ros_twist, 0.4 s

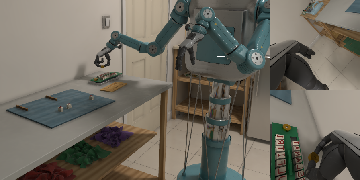R 245 -724 927, 0 0 -100, 83 -56 0, 10, tips 18 29 107, 19 63 108, 6 45 63. L 469 56 1106, 0 0 -100, -100 0 0, 96, tips 15 12 123, 21 -106 124, 4 -106 125. Base. Camera 1576 752 1406, -71 -63 -31, -67 75 0

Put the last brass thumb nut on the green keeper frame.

right_twist: {linear: {x: -0.148, y: -0.002, z: -0.017}, angular: {x: 0.00, y: -0.01, z: 1.18}}
right_gripper: {position: 0.000}
right_thumb: {thumb_x: 0.000, thumb_y: 0.000, thumb_z: 0.000}
right_index: {index_x: 0.000, index_y: 0.000, index_z: 0.000}
right_middle: {middle_x: 0.000, middle_y: 0.000, middle_z: 0.000}
left_twist: {linear: {x: 0.000, y: 0.000, z: 0.000}, angular: {x: 0.00, y: 0.00, z: 0.00}}
left_gripper: {position: 0.096}
left_thumb: {thumb_x: 0.000, thumb_y: 0.000, thumb_z: 0.000}
left_index: {index_x: 0.000, index_y: 0.000, index_z: 0.000}
left_middle: {middle_x: 0.000, middle_y: 0.000, middle_z: 0.000}
cmd_vel: {linear: {x: 0.000, y: 0.000}, angular: {z: 0.000}}
